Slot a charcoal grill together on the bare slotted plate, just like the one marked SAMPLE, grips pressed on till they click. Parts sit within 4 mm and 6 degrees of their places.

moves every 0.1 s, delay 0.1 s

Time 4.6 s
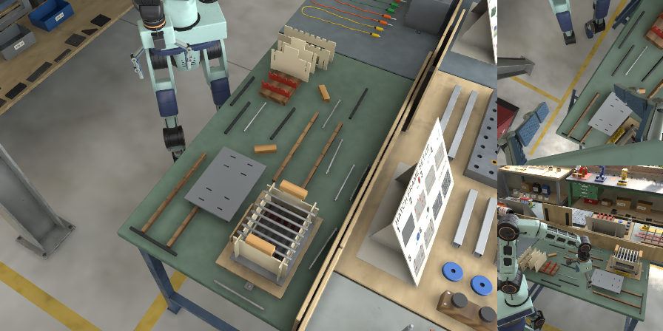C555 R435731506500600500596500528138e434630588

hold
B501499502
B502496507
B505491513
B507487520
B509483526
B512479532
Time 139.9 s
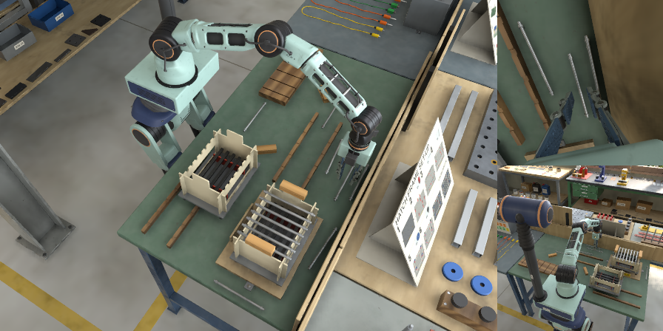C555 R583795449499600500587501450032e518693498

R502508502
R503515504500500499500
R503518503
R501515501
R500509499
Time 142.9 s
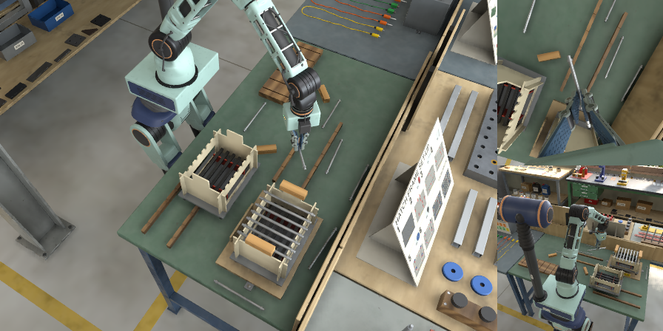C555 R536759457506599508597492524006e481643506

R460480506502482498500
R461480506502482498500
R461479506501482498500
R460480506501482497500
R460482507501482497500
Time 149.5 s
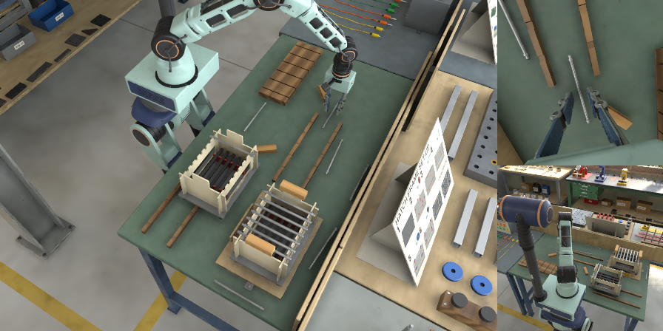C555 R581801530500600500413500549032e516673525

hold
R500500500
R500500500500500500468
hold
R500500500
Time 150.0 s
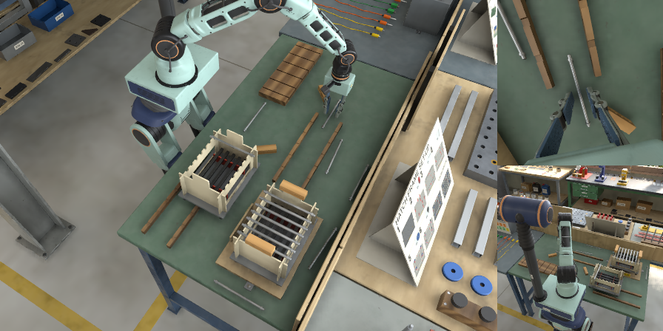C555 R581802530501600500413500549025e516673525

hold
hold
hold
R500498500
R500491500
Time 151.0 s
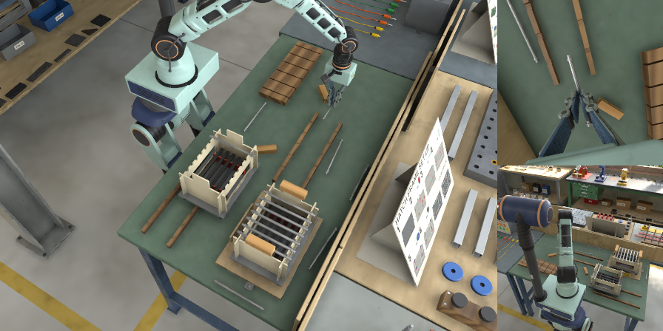C555 R579783528501600500415501553007e507661524

R476458480499509502500
R470463475499511502500e470471500
R466473471498514501500e470474499
R463480469498515501500e471477497
R461486466498516502500
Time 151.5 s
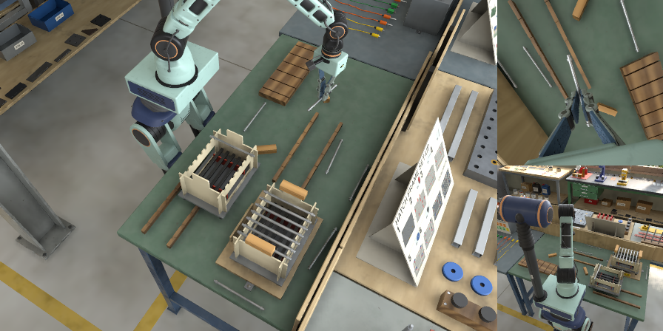C555 R562765514500600497429502570007e490645522

R460491465498516502500
R459493464498516501500
R458493465497516501500
R458493465497517501500
R459494465497517501500
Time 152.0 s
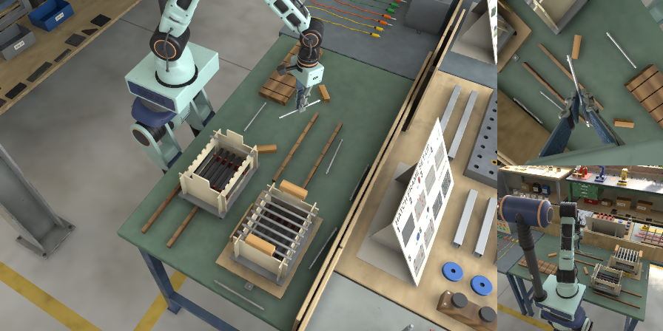C555 R540761495498600493453505588007e476637520

R459494464497517501500
R460494465498516501500
R460494465497516500500
R459493465497516500500
R459493466497516500500
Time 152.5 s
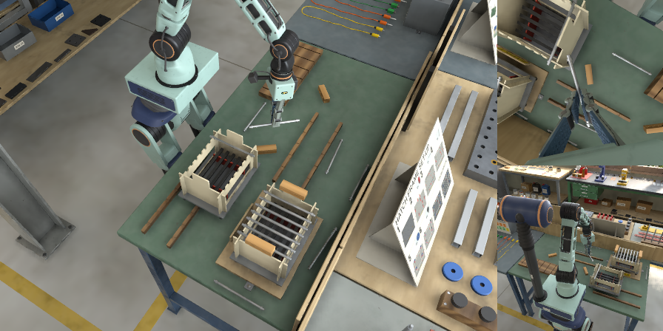C555 R518758476495599490483509598007e464632519

R460494466497516500500
R460494465497516500500
R459493465497516500500
R459493465496516500500
R459493465496516500500
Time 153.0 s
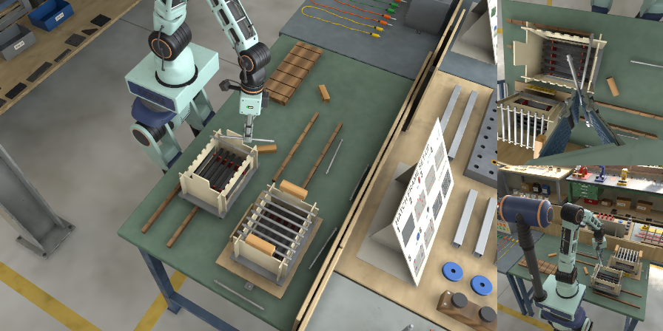C555 R496754457493599487513514598007e455630517

R459494465496516499500
R459495465496516499500
R459499465496516499500
R461507467497515499500
R469522473497513500500
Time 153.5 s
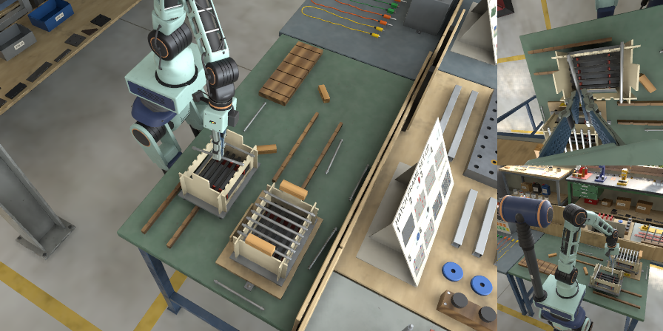C555 R474754438491598484541518589007e453630513

R479534481497509500500
R490533490
R496524497499501500500
R500512501
hold
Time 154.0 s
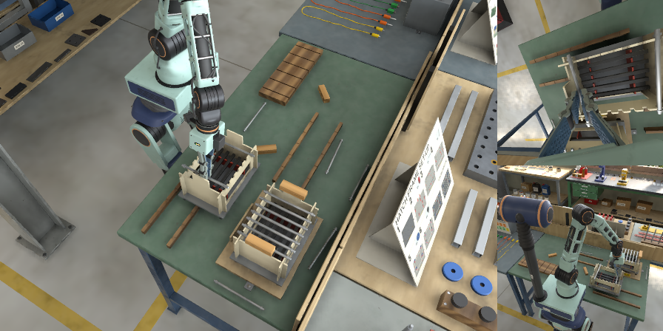C555 R468768433490598482549521585007e461635503

hold
hold
R501505501
R502511503
R502514502
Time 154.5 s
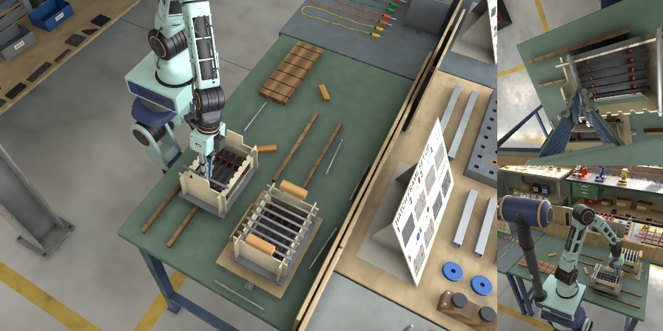C555 R469770433490598482549521585007e462635502

R501513501500500500510
R500508502500500500507
hold
hold
R500499500
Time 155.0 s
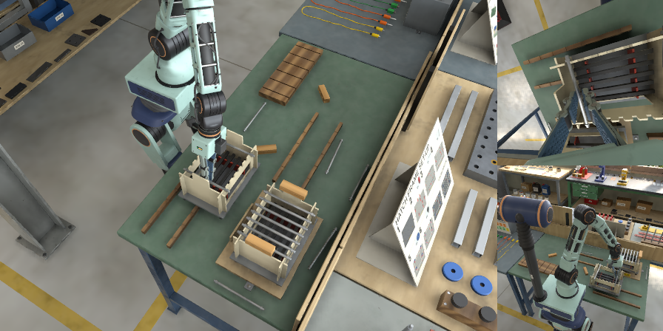C555 R469773433490598481549521585014e464636501

R502491502
R504481504500501500500
R512469509500503499500
R521463514501507498506
R534474517501512497500
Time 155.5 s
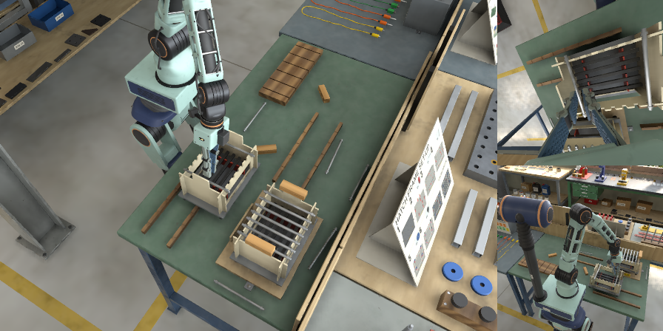C555 R474761437491598482553520582014e458632510

R544490518501517496500
R548505518501519496500
R548512517501519496500
R547515516501518496500e532511500
R548516516501519495500
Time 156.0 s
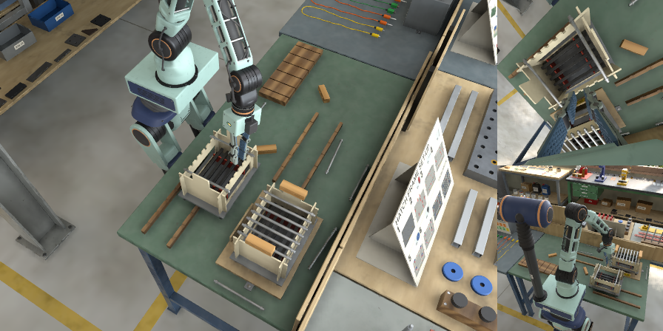C555 R498763447492599486579515560020e469635512

R547515516501519495500
R546515516501519496500
R547515516501518496500
R548516516501518496500
R546515515502519496500
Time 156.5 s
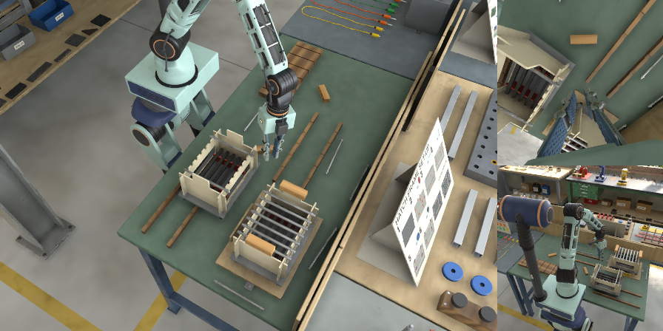C555 R524771455494599491595508529020e486643513

R547515516502519496500
R547515516501519496500
R546515516501518497500
R546515515502518497500
R547515515502519497500
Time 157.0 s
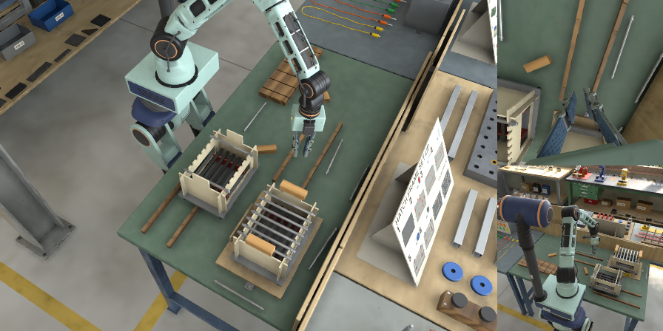C555 R549779464497600495600503493020e502656516

R546515516502519497500
R547516516502519497500
R545518515501518497500
R540521513501516497500
R526522509501511498500
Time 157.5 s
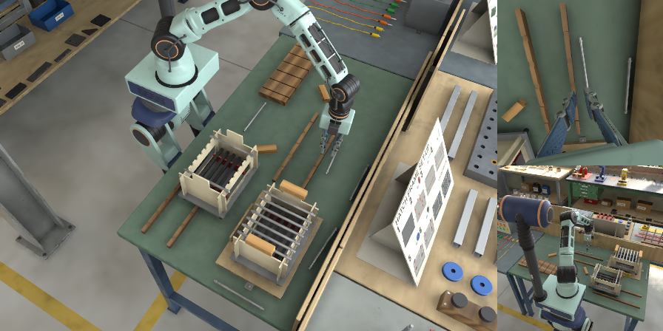C555 R573789473499600499592501460020e515672519

R511520503
R502512500
hold
R500500499500500499500
hold
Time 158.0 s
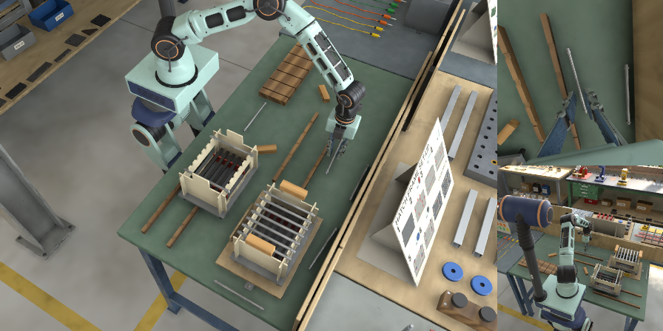C555 R576795474500600500590500456020e517677518

R500501499
R500508499
R500516499500501500500
R500519500
R501515500
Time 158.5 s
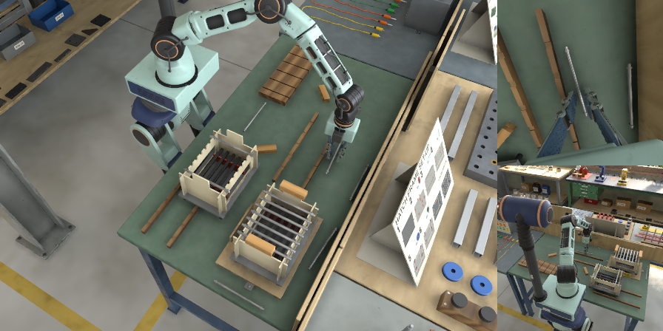C555 R576800473500600500590500455020e519680517

R500509500
R500503500
hold
R500500500500500500480
hold
R500500500
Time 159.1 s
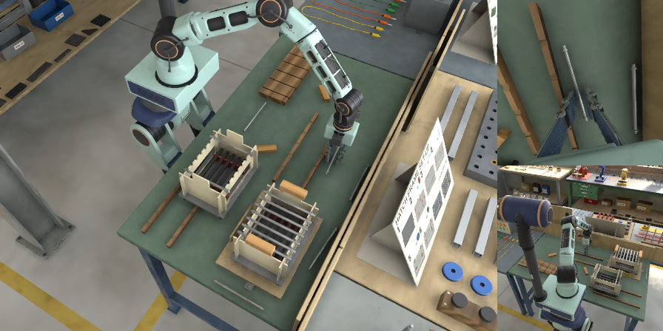C555 R576802473500600500590500456017e519681517

hold
hold
hold
R500498500
R499491500
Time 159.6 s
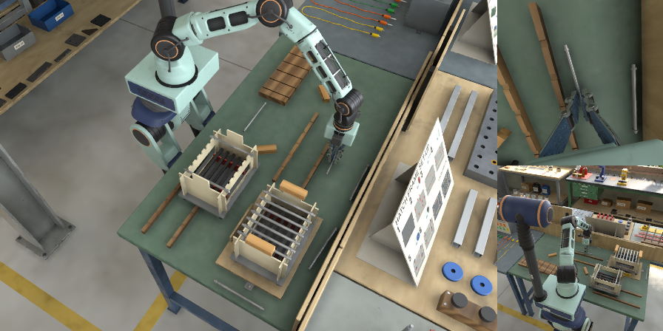C555 R576802473500600500590500455006e519681517

R497481500500498500500
R488469498501494500500
R478461496501489500500
R468465494500485500500e477463502
R463474495500482501500
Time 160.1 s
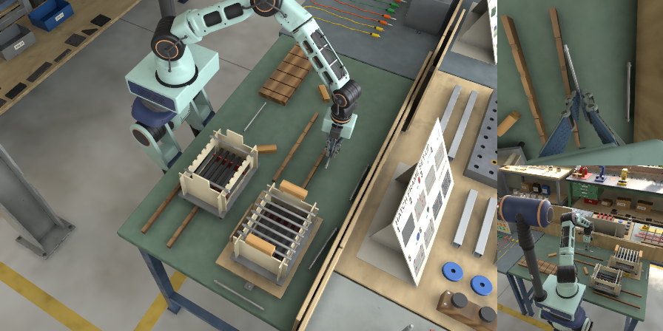C555 R570788472501600500594499467006e511666517

R462481495500481501500
R461482493500481501500
R460482493500481501500
R460482494501481501500
R461482494501482501500
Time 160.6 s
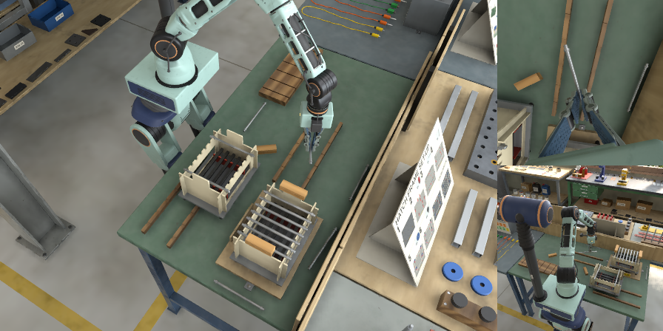C555 R549777469501600500600499502006e496651515

R462482494500481501500
R462482494500481501500
R461482493500481501500
R461482493500481501500
R462482494500482501500
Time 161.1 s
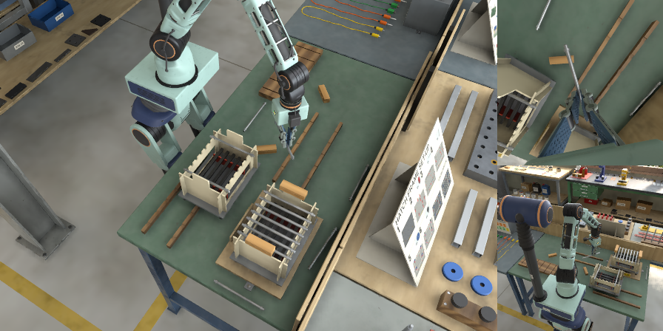C555 R527768465501600500593499537006e479639513

R462482494500482501500
R461482494500481501500
R461482494500481501500
R462483494500481501500
R461486494501481501500
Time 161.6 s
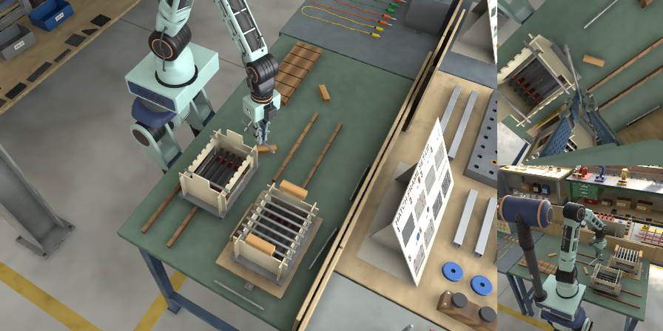C555 R507758462501600500574499567006e461632515

R462493494501482501500
R467510494500484501500
R473526495500487501500
R484530497500492501500
R494523499
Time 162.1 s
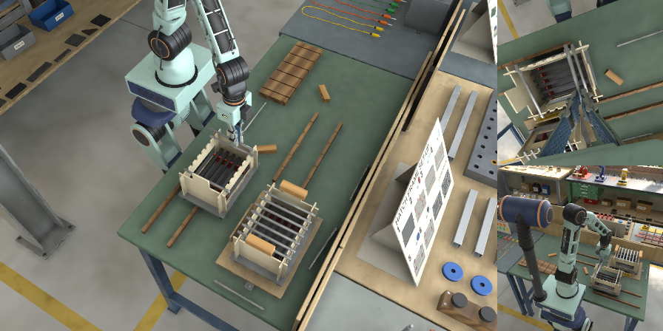C555 R489762459500600501552499586006e458631512

R498513500
hold
hold
hold
R500503499
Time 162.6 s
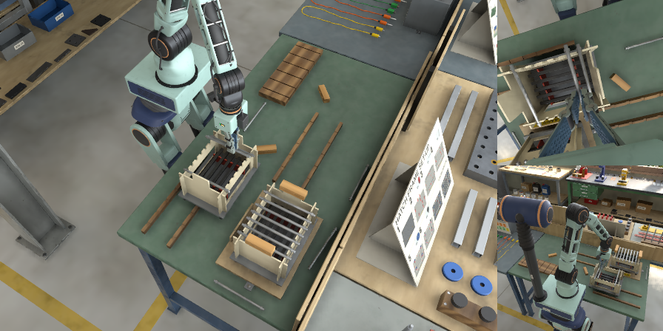C555 R488767459500600500551500586006e460632511

R500507498500499500500
R500510498
R500510499
R500510500
R500509500500500500510
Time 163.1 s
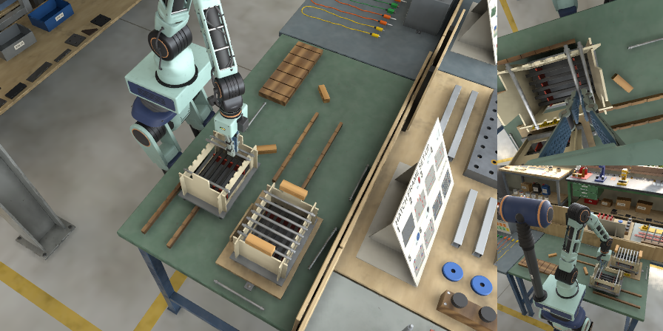C555 R488771458500600500550500587006e463634508

R500505500500500500507
hold
hold
R500498500
R500491500
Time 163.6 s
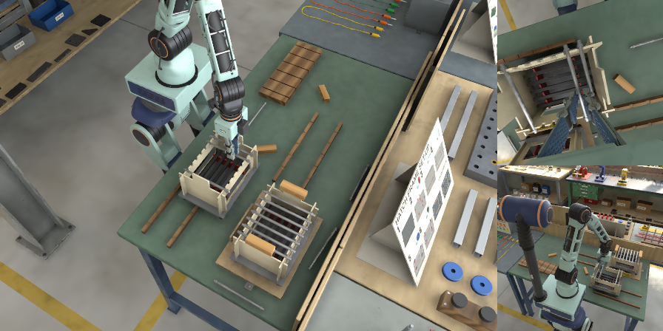C555 R488773458500600500550500587014e464634507

R500482501
R501468502500499500500
R503457504500497500500
R506456511499492501500
R509465519499488501518
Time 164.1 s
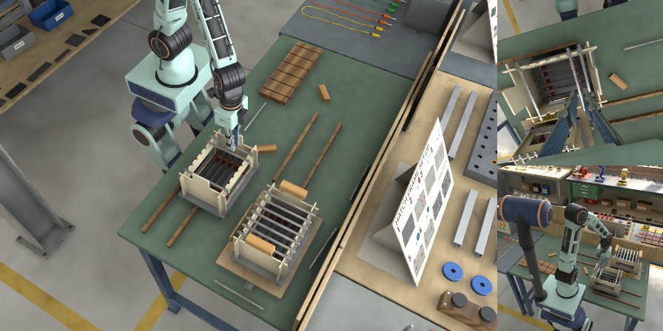C555 R489757459500600500547500588014e451629517

R513484523499485501500
R514502526500482502500
R515512526500482502500
R514515527499482501500
R513515527499482501500
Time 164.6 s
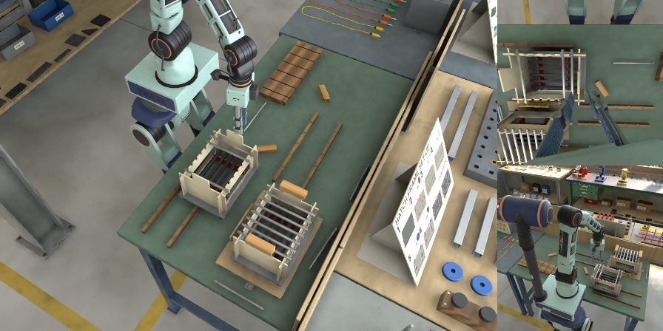C555 R496754473498600497518503598032e448629522

R513515527499482501500
R512515527500482501500
R512515528500482501500
R511515527499482502500
R510515527499482502500
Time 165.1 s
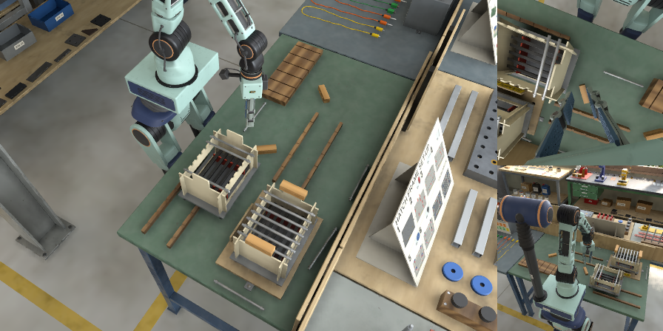C555 R503763488497600494484505599032e453629523

R510515527500482501500
R509515528500482501500
R508515528500482502500
R507515528500482502500
R506515528500482502500
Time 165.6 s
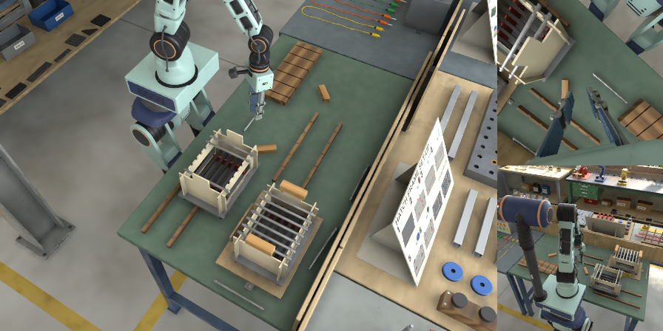C555 R507771503495600491451505587032e461631524

R505515529500482502500
R505514529500482502500
R503514529500482502500
R501514529500482503500e516506512
R499516529500483503500
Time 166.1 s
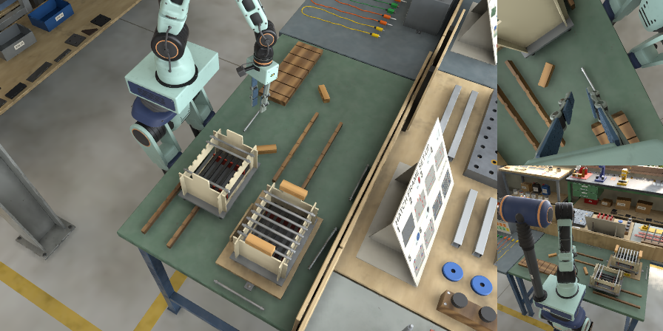C555 R510779518494599489425503566032e470634529

R497525523501486502500
R496533514501489501500
R497531506
R498522501500498500500
R498511499
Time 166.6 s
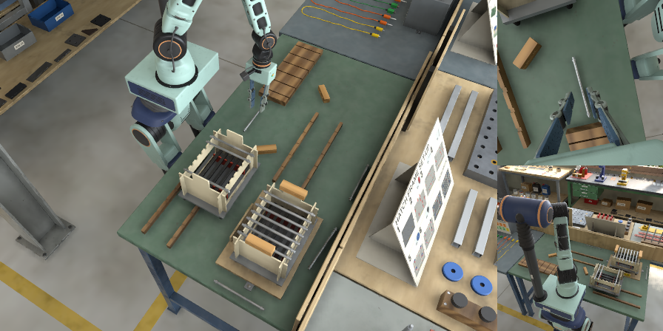C555 R508793527493599488413500550032e485641534

hold
hold
hold
R499508500501501500500
R498516500
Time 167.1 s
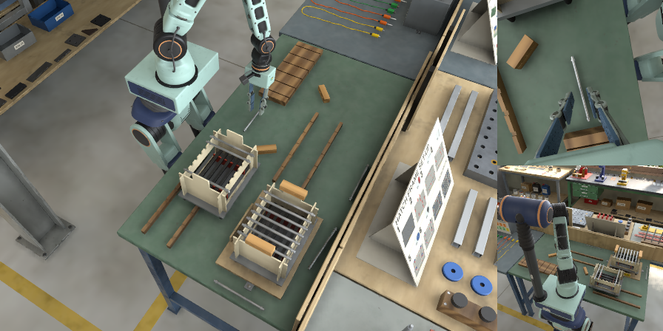C555 R508795527494599488413500549032e487642534

R498518499500501501500
R499515499
R499508499
hold
R500501500
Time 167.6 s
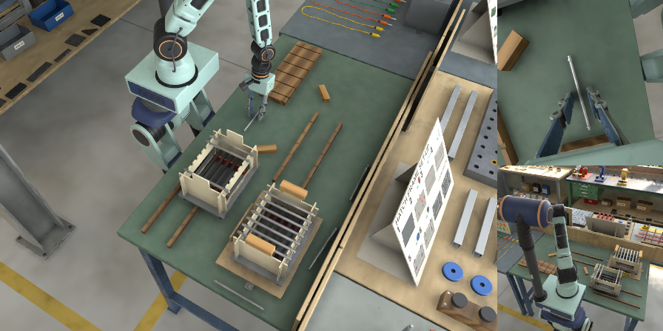C555 R507802526492599488414499550032e493647536

R500501500500500500468
hold
hold
hold
hold
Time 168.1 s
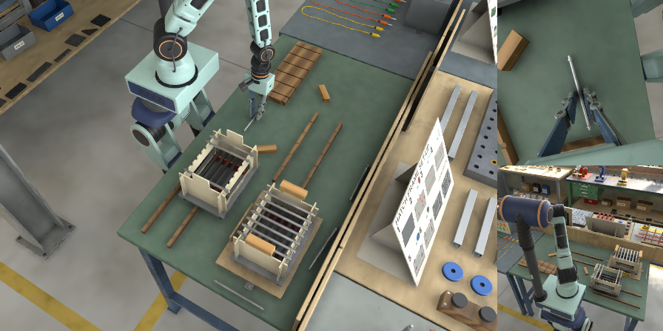C555 R507802526493599488413500550007e493647536

hold
R500498500
R500491500
R500481500
R500467499
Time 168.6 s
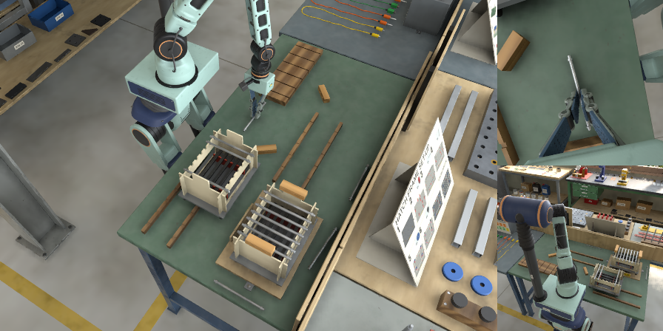C555 R507800526493599488414500550007e489644534

R500456498500501500500
R500449497500502500500
R501448494501504500500
R502452487501507500500
R502459480501511500500
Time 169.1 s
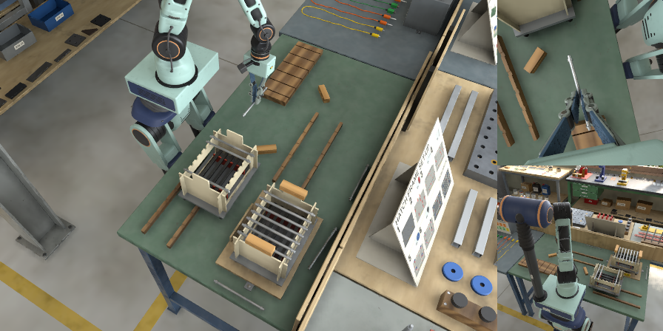C555 R507775524493599489416500554007e462631529

R501474474500515500500
R500487471500518500500
R498493469500518500500
R496493469500518499500
R494492469500519499500
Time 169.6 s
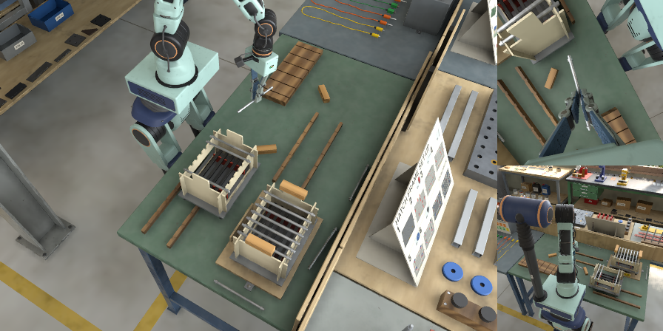C555 R507764509491599493435500576007e454629526

R492493470500519499500
R491493471500518500500
R489492471500518500500
R488492471500518500500
R488493472500518500500
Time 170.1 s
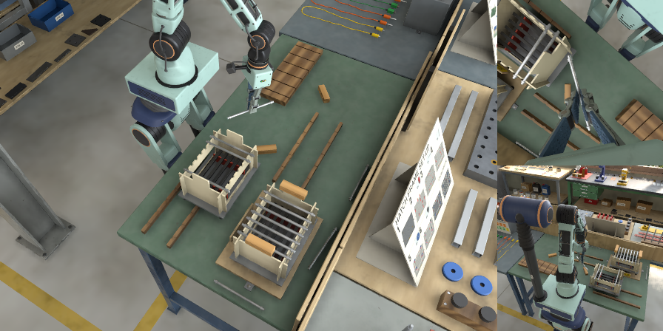C555 R502760493491600497466500594007e452629523

R487493472500518501500
R487493472500518501500
R486493472500518501500
R486492472499518501500
R485492473499517501500
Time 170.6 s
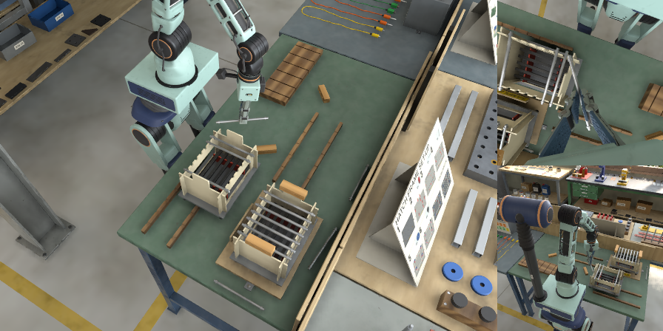C555 R495756478490599501500499600007e451629520

R484492473500518501500
R483493473500518501500
R484493472500518501500
R483496473500518502500
R484503473500517502500
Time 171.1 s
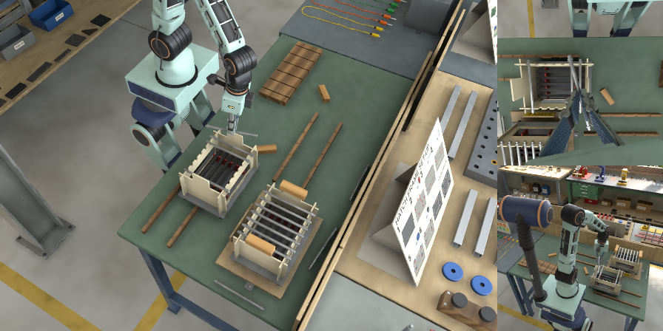C555 R486752463489599505533498594007e453630516

R487521478499514502500
R491537485499510501500e528511479
R496535493499505501500
R498524498
R499511500
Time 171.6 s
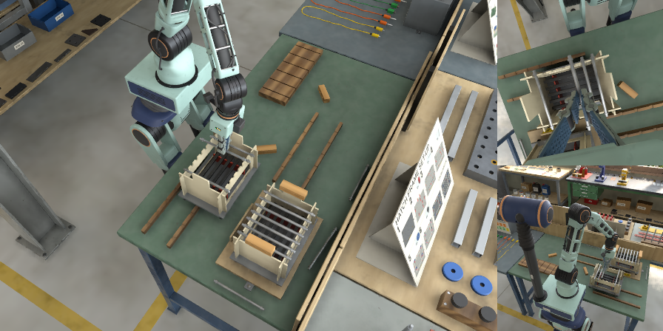C555 R481765454488599508551500586007e465635506

hold
hold
hold
R501504501
R502508501
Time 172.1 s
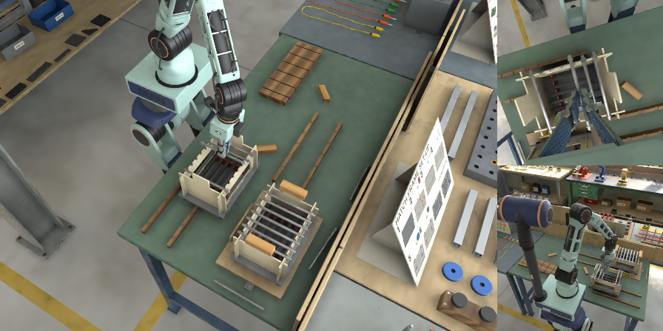C555 R481768454488599507550500586007e465635506

R502510500
R501510500
R500509500
R500508500500500500510
R500505500500500499507
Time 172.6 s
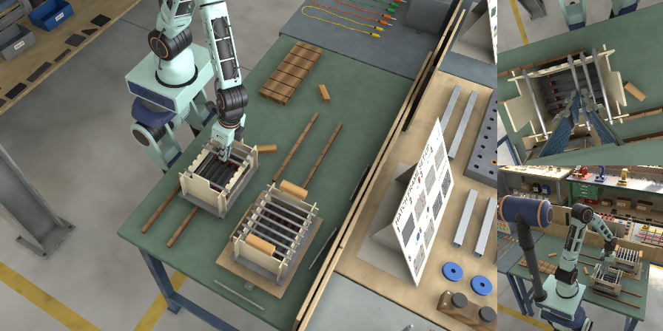C555 R482773454488599507550500586008e468637503

R500502500
R500500500500500500500
R500498500
R501491499
R502482496
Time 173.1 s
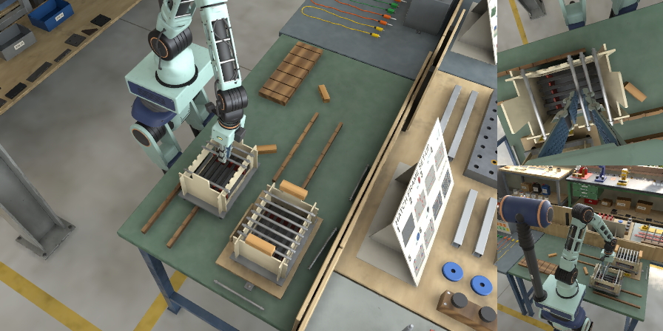C555 R482772454488599507550500587014e468637503

R503472486500500499500
R503468473499500498518
R501477458499500497500
R499492450498500497500
R499500445498499496500
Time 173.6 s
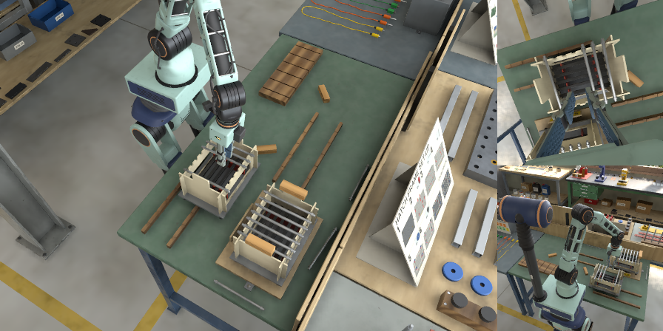C555 R483760438492600505550500587032e466637500

R499501445498499496500
R498501445497500496500
R498502445497500496500
R498502445496500496500
R498502444496499495500
